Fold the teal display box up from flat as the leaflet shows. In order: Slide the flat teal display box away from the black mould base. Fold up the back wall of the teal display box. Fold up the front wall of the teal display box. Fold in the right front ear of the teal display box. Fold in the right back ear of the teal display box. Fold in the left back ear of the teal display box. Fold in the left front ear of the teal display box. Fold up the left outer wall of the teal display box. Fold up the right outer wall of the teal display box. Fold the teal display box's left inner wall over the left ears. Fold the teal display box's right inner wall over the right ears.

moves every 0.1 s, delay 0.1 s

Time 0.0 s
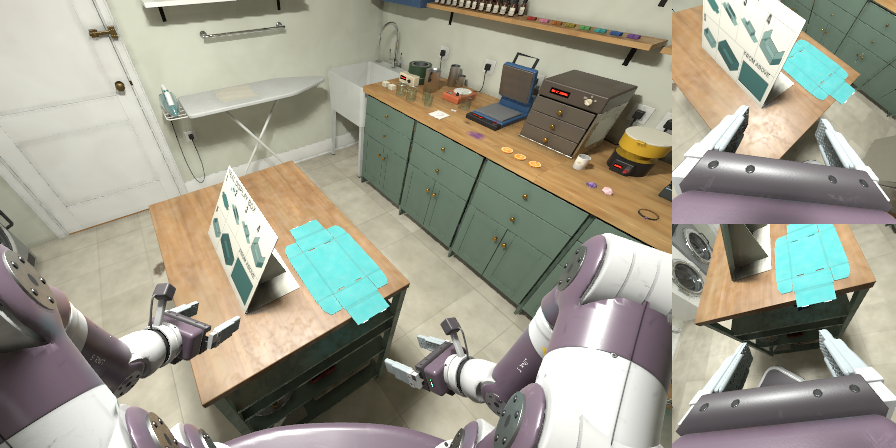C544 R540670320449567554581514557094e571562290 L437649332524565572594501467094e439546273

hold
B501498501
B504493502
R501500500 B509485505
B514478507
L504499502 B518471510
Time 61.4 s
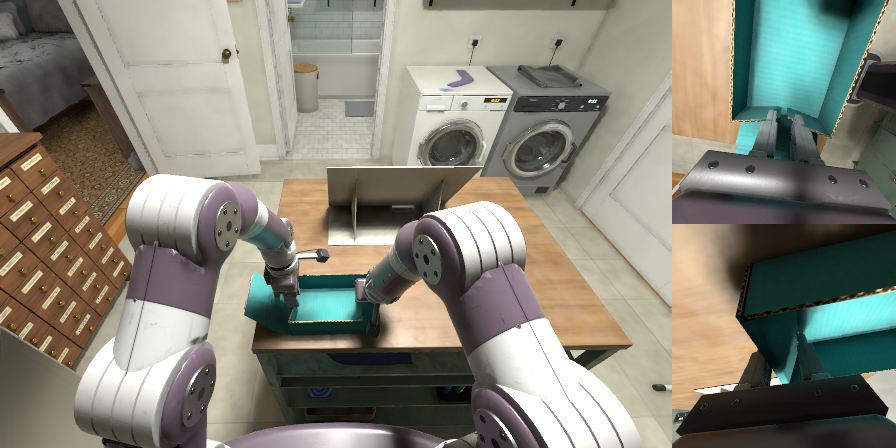C544 R525673360501587550400503497036e534562300 L476665352507600501503501400023e463555307

R503502499513500495500
R502501499511499497500
R502501499506499498500
hold
hold
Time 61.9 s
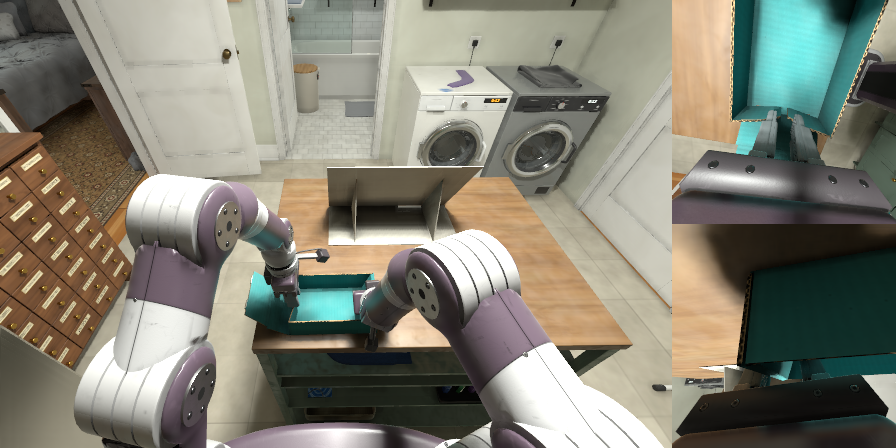C544 R526673360504577564400508497037e533566296 L476665352507600501503501400023e463555307

R506501500499501500463
R509500500
R508501500
hold
hold
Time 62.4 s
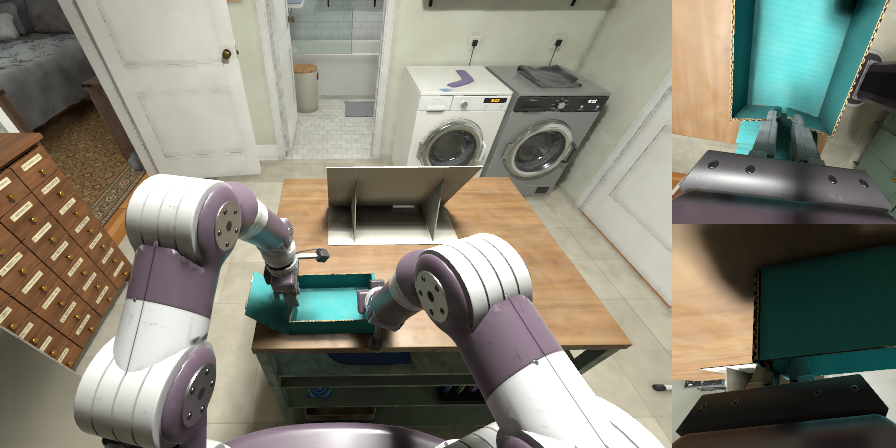C544 R527673360502577564400506497014e535566295 L475665352507600501503501400023e462555307

hold
R499505499501500497496
R498508499503500497500
R498511499503500498500
R498513499502500498505
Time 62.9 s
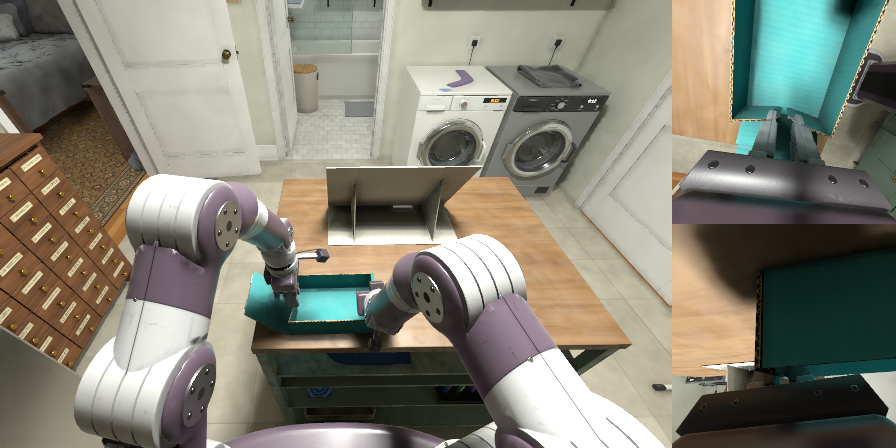C544 R527674360503574567400507497015e534567295 L475665352507600501503501400023e462555307

R498512499
R498513499
R498512499
hold
hold
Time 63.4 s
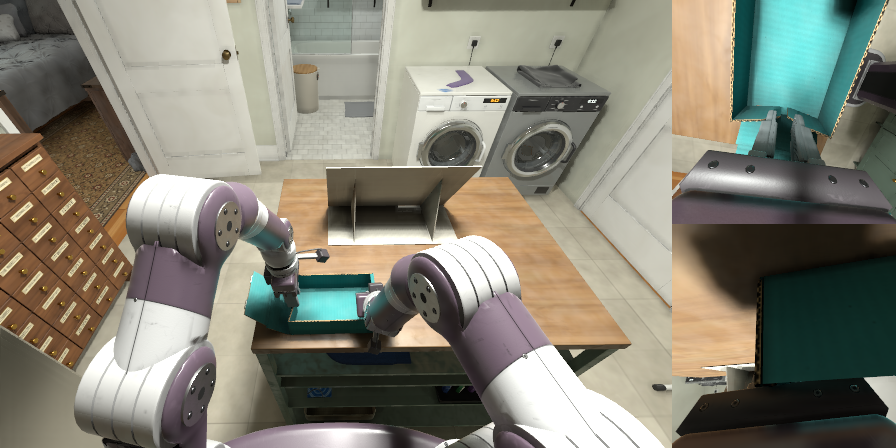C544 R527675360503575566400507497015e534568296 L475665352507600502503501400023e462555307

L496495498502508499513
L494486498506515499500
L492479499508518498500
L493476501508518498500
L493477501508517498500
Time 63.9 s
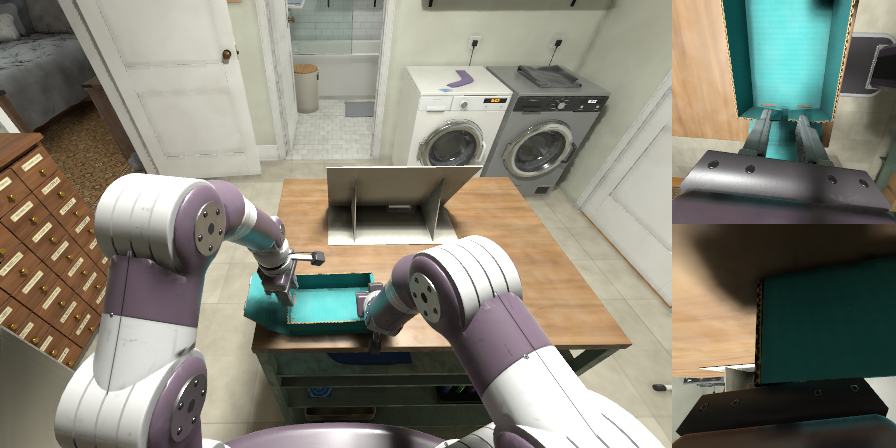C544 R527675360503575566400507496015e534568296 L473657351511599510480512403036e460550300

R500509499 L492479501508517498500
L485486501509518497500
L478495501509518497500
L474500500508518498500
L474500501508517498500
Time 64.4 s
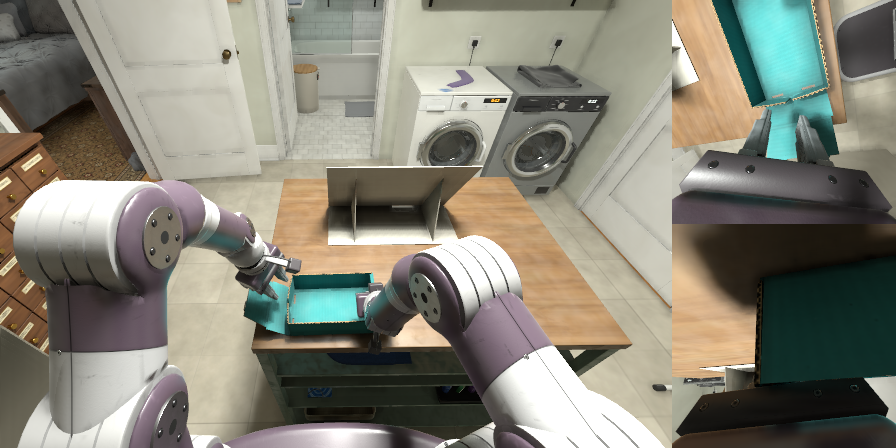C544 R527675360503575566400507496015e534568296 L465652351520596521452528417036e453546292

L474500501509517498500
L473500500509518498500
R500508499 L473500500509518499500
L474500501509518499500
L474500500509518498500
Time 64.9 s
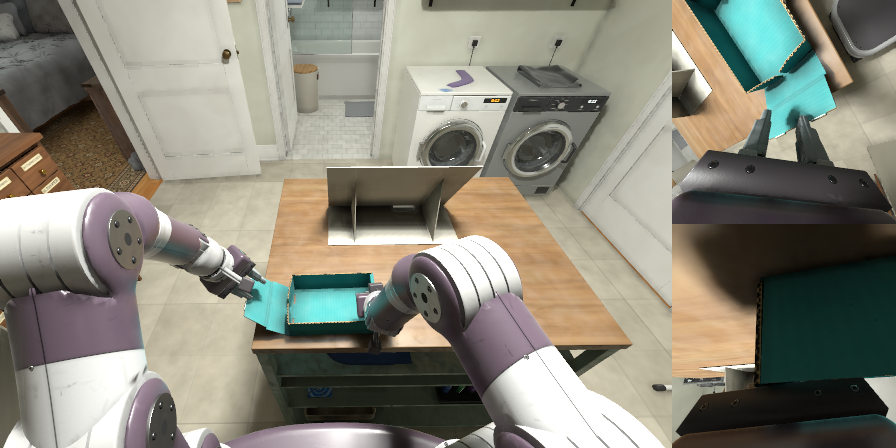C544 R527675360503575566400507496015e534568296 L451651351532591527431542441036e445548290

L474501500509518498500
L479506500509517499500
R500507499 L485512500508517499500
L488514501508518498500
L488514501509518498500
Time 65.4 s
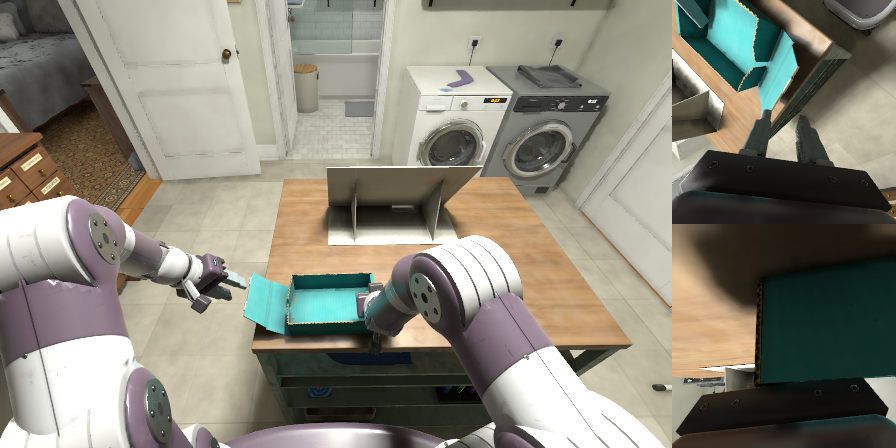C544 R527675360503575566400507496015e534568296 L441655351545585529419552474036e435554294

L488513501509517498500
L491514501508516498500
R500506499 L506518501505510496500
L521522502502503494500
L529524503501500493500
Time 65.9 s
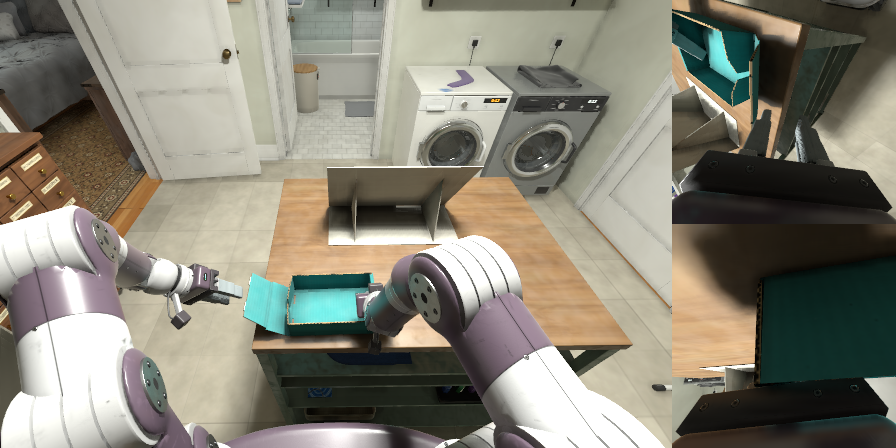C544 R527675360503575566400507496015e535568296 L442664352557578527420559498036e429563301

L528523502500500494500
L518514501500500496500
L507505500
hold
hold
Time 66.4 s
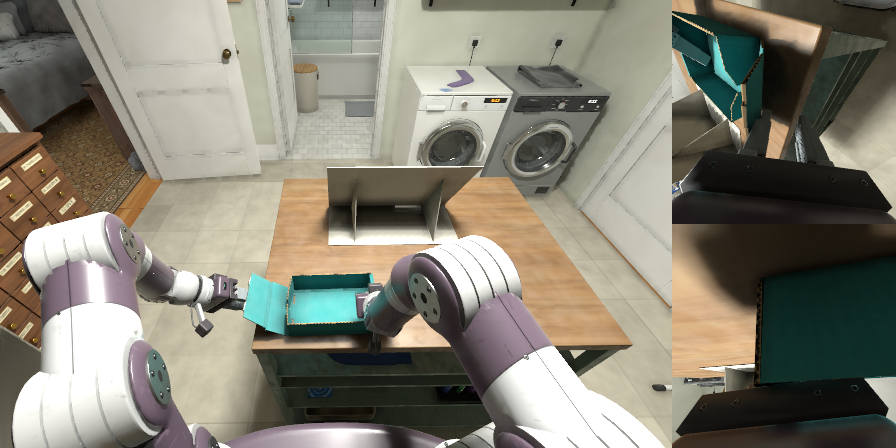C544 R527675360503575566400507496015e534568296 L450671353561574527423564498036e430568305

L502499496500499500500
L505497493500498500500
L512489494500499502500
L519481498499500504500
L523475500498501507500
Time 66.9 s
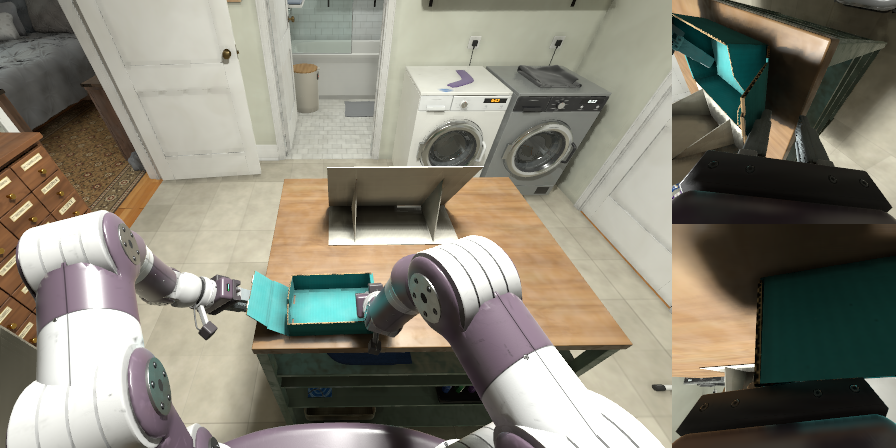C544 R527675360503575566400508496015e534568296 L454667351559576528422562497036e434563302

L524474501497501508500
L527478501497502509500
L530484502497502509500
L531493502498501507500
L528501501498501505500
